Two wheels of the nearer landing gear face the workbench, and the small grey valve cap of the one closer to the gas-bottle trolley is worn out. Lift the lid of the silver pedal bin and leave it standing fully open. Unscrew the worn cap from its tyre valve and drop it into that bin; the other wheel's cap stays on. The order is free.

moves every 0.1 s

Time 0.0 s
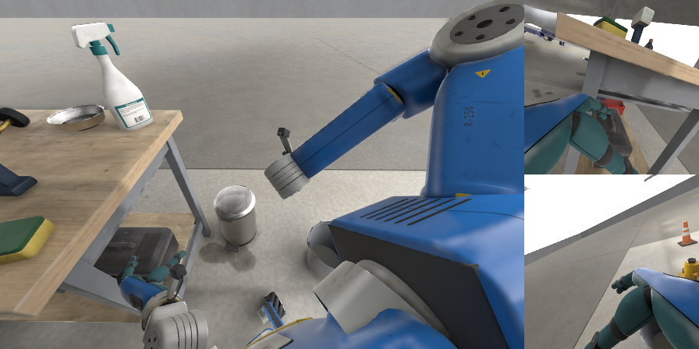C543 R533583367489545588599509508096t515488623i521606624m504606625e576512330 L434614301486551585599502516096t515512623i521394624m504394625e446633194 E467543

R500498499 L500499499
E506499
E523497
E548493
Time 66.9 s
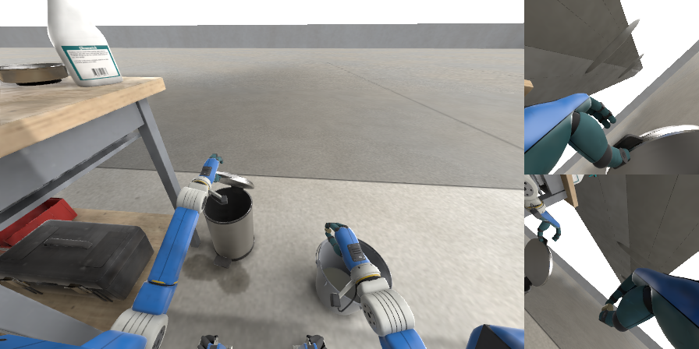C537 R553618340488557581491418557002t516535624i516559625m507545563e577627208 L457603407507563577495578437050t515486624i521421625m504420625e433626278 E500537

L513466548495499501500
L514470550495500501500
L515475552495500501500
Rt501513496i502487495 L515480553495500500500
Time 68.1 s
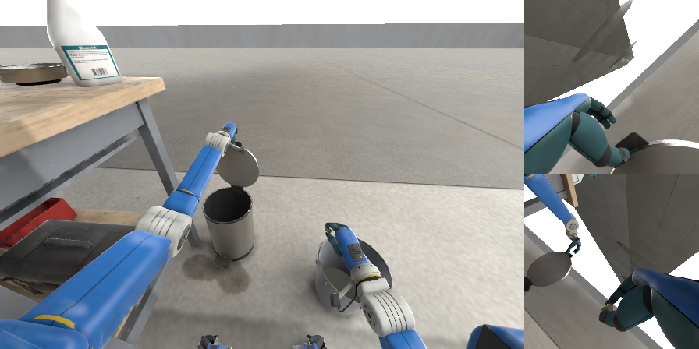C537 R553618339488557581491418557002t516534624i516559625m507545563e577627208 L468590447506573568494568427049t515485625i521421625m504420625e444587317 E500537

L500498499
hold
hold
L500498499
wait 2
R489500507499499500500 L499496486
R477501516499497499500 L498494471
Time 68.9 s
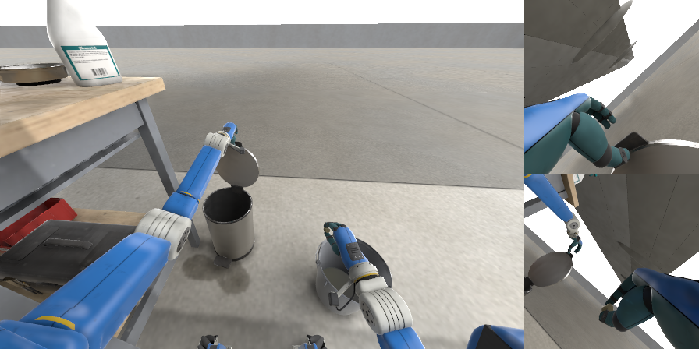C537 R550619341487558581491418557002t515534624i516559625m507545563e576627208 L468589444506573568494568427049t515485625i521421625m504420625e443588317 E500537

R464502525498496499500 L496492455
R457504530497495499500 L495493446501500500500
R453504533496494499500 L493496440
R452505533497494499500 L491502440502501500500
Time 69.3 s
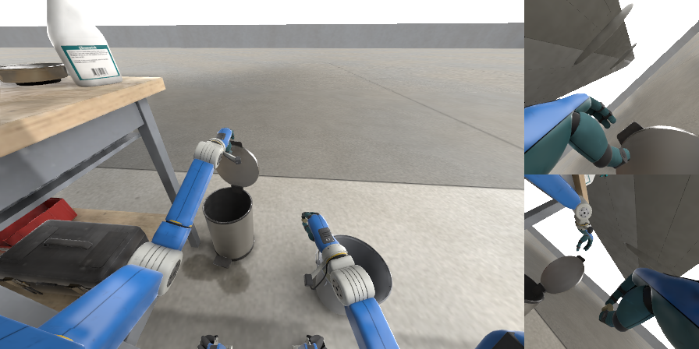C537 R534621353483561577485421559002t515534624i516559625m507545563e570633223 L466588424506573568495569428049t515485625i521421625m504420625e437605305 E500537

R452505533497494499500 L490507441502501500500e479538459
R452507533497494499500 L489511441503502500500
R453508533497494499500 L489512441503501500500
R453510533496494499500 L489514441503502500500
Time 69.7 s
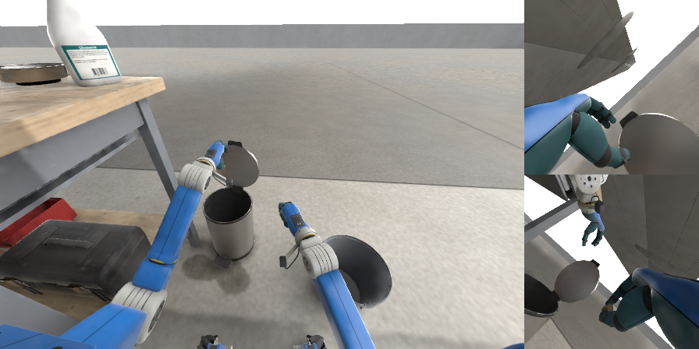C537 R516624366478564573480423561002t515534624i516559625m507545563e561636240 L462592402507570571493572430049t515485625i521421625m504420625e430619289 E500537

R453511533496494499500 L489515442504501500500
R454512533497495499500 L488516442504502499500
R455515532497495499500 L488517442504502499500
R454516531497495499500e485490542 L488517443504502500500
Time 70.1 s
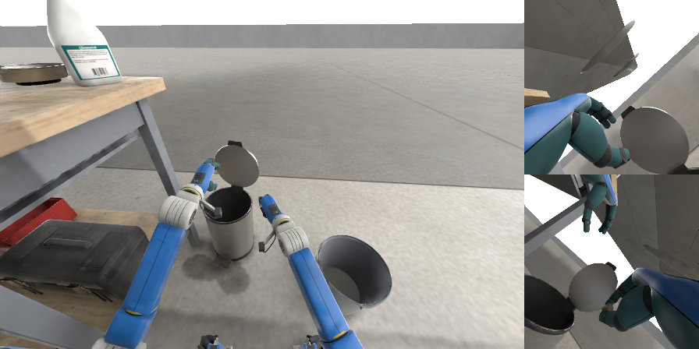C537 R498630379474568568474427563002t515534624i516559625m507545563e552634256 L458598380509566575493575435049t515485625i521421625m504420625e425629267 E500537

R455518531497494499500e494487546 L488518443504501500500
R456518531497494499500e496484548 L489518443504501500500
R457520531497495499500e493481548 L489518443504502499500
R457520531497495499500e487476548 L488518444504502500500
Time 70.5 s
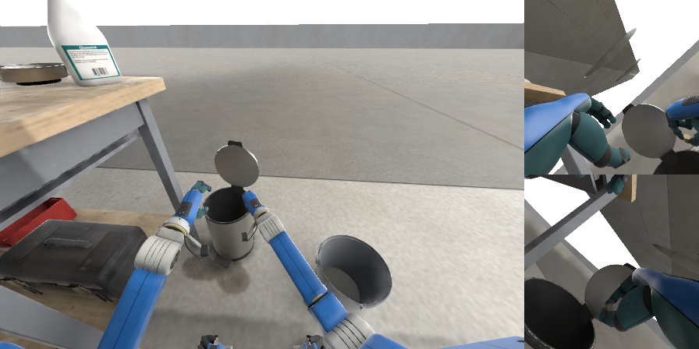C537 R481638391470571564468430564002t515534624i516559625m507545563e549628274 L453605358511562578492579439049t515485625i521421625m504420625e421633240 E500537

R457521531497495499500e481472547 L488518444504502500500
R458520531497495500500e473467545 L488518445504501500500
R464518527497496500500e469467537 L490515452503501499500
R471514521498496500500e468469528 L492512462502501500500
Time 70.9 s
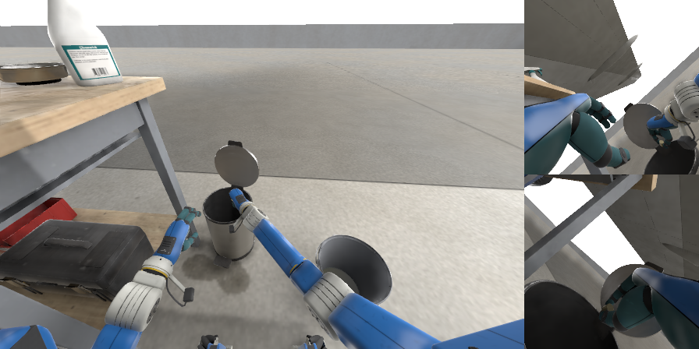C537 R465647402467574559464433564002t515534624i516559625m507545563e540617291 L449612339512558581491582443049t515485625i521421625m504420625e419627212 E500537

R483507511e478480515 L496506478502501500500
Re490491506 L499502490
R500499500
hold
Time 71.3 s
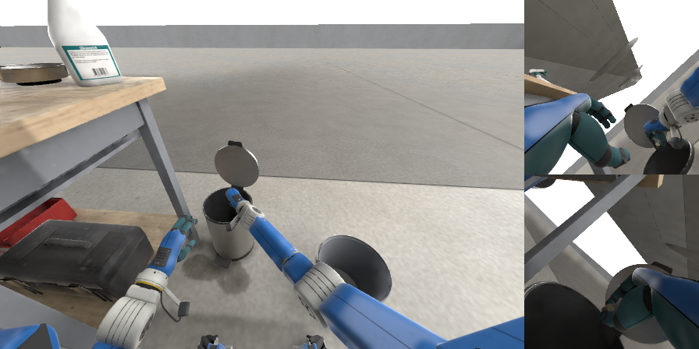C537 R462648404466574558463433564002t515534624i516559625m507545563e534612295 L448613335513557581491582444049t515485625i521421625m504420625e419624204 E500537

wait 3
L501499500
R501497499
hold
L500499500
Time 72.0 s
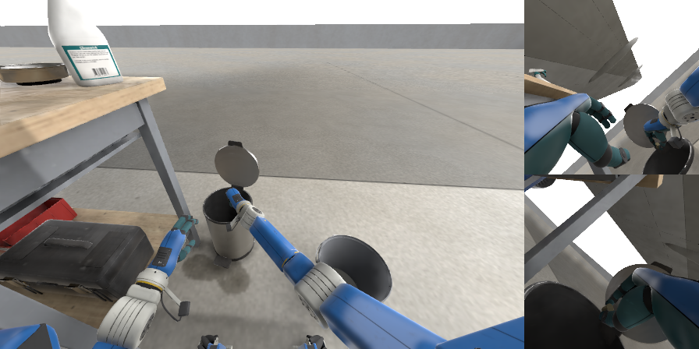C537 R462648404467574558463433564002t515534624i516559625m507545563e535612294 L448613335513557581491582444049t515485625i521421625m504420625e419624204 E500537

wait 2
Rt500507498i501494498
Rt501500500i500499500
Rt500498500i500502500
Rt500496500i499504500
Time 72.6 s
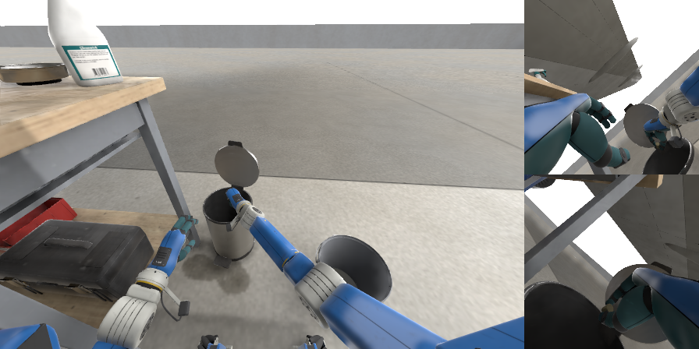C537 R462648404467574558463433564005t515532625i516560625m507545563e535612294 L448614335513557581491582444049t515485625i521421625m504420625e419624204 E500537

Rt500490500i500510500m500500502
Rt500487500i500513500m500497504
Rt500491500i500509500m499499507
Rm499500506
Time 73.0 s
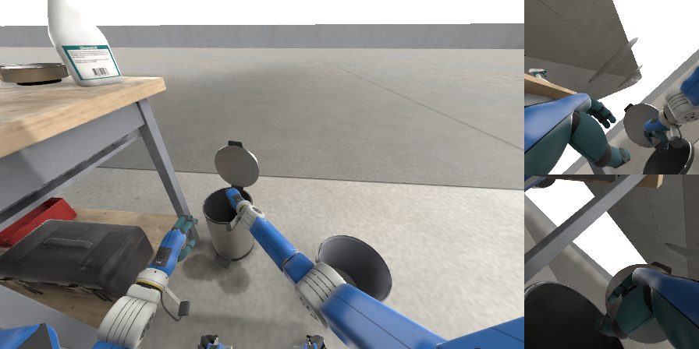C537 R462648404466574558463433564021t515521625i515572625m506543568e535612294 L448614335513557581491582444049t515485625i521421625m504420625e419624204 E500537

Rm500500506
Rm500500505
Rm500500502
Rm500501502
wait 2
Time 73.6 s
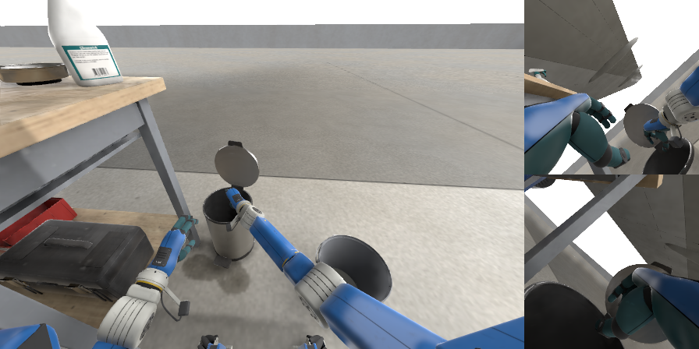C537 R462648404466574558463433564022t515521625i515573625m506544574e535612294 L448614335513557581491582444049t515485625i521421625m504420625e419624204 E500537

R510491495
R519484488
R531478479
R535476473500500500500
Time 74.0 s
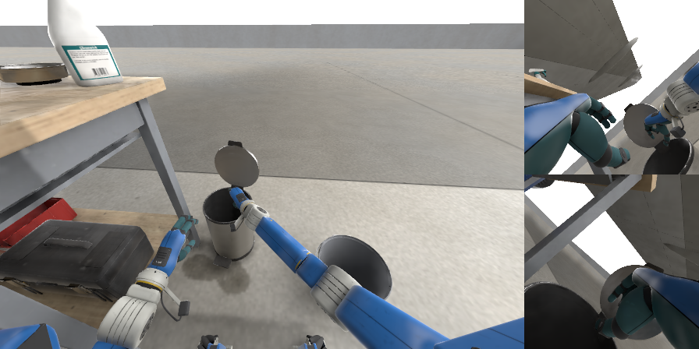C537 R468643400467574558463433564022t515521625i515573625m506544574e547616294 L448614335513557581491582444049t515485625i521421625m504420625e419624204 E500537

R540476470501501500500
R541478470501503501500
R543480470502504501500
R544481470503505501500
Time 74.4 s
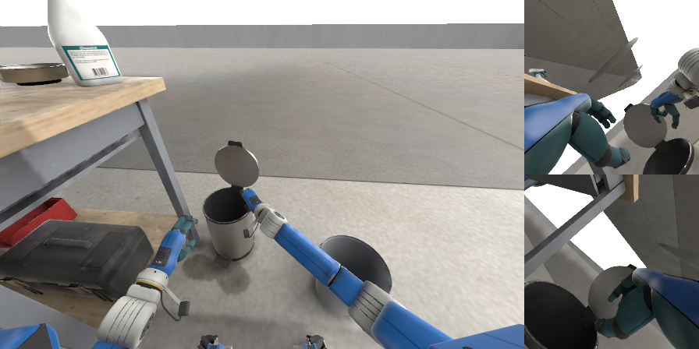C537 R484635388468573560465432565022t515521625i515573625m506544574e567621286 L448614335513557581491582444049t515485625i521421625m504420625e419624204 E500537

R544482470504505501500
R544483469504506501500
R544484470503506501500
R542485470503506501500
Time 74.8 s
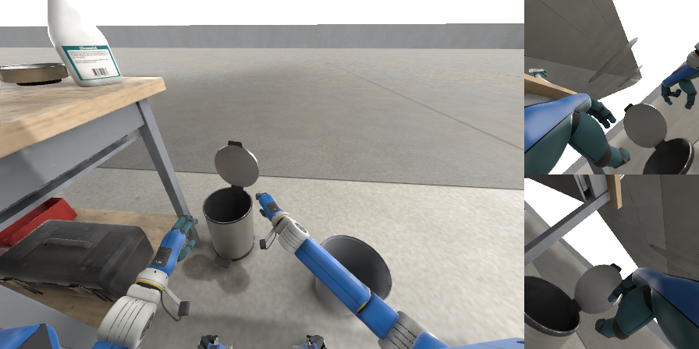C537 R500629377472570566471429564022t515521625i515573625m506544574e580626272 L448614335513557581491582444049t515485625i521421625m504420625e419624205 E500537

R537487474503505501500
R530490479503504501500
R517493488
hold
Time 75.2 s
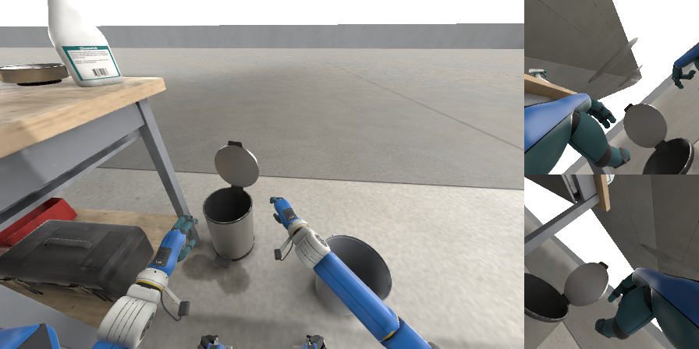C537 R512625369474567569475426563022t515521625i515573625m506544574e586627261 L448614335513557581491582444049t515485625i521421625m504420625e419624205 E500537

hold
hold
R500499500
hold
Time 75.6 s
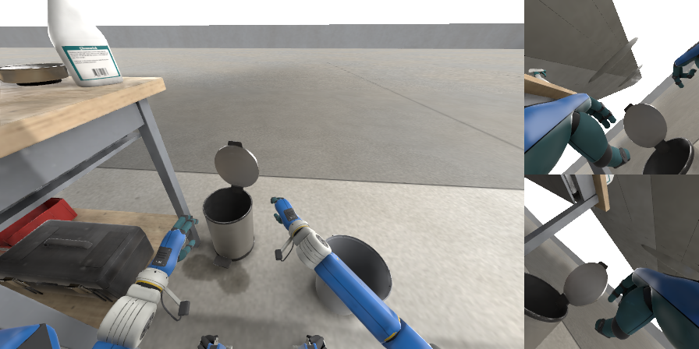C537 R512625369474567569475426563022t515521625i515573625m506544574e587627260 L448614335513557581491582444049t515485625i521421625m504420625e419624205 E500537

R500499500
hold
hold
hold
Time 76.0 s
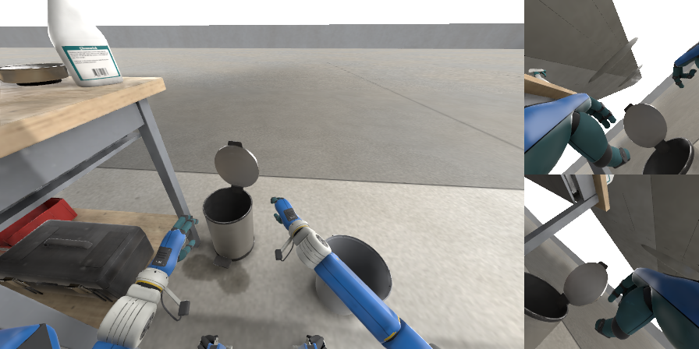C537 R512625369474567569475426563022t515521625i515573625m506544574e586627260 L448614335513557581491582444049t515485625i521421625m504420625e419624205 E500537

done
